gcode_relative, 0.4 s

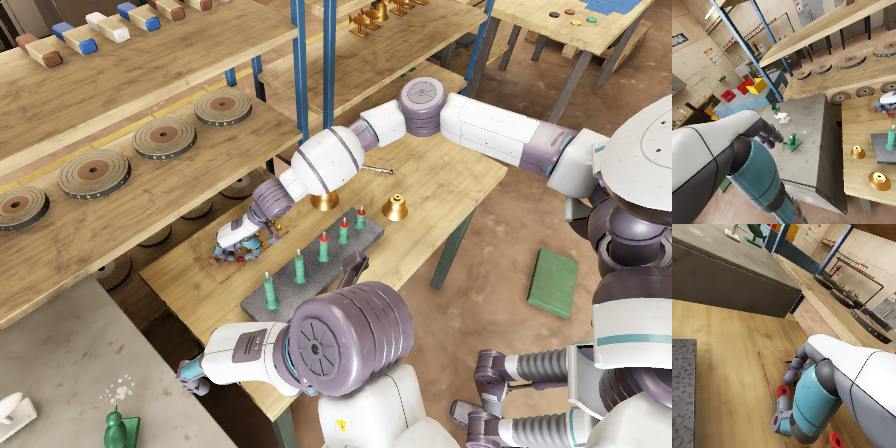R 909 -5 11, 0 0 -100, 91 41 0, 10, tips 24 36 133, 27 78 135, 9 55 93. L 593 399 437, 0 -1 -100, -97 -24 0, 119, tips 21 14 152, 30 -130 154, 6 -130 154. Base. Camera 445 544 992, 20 -61 -77, -94 -34 3

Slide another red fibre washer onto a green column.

T1 G91 G1 X0.0 Y0.0 Z0.0 A0.0 B0.0 C0.0 S3.4
T1 M100 (thumb) 0.1 3.6 0.1
T1 M100 (index) 0.1 -5.6 0.7
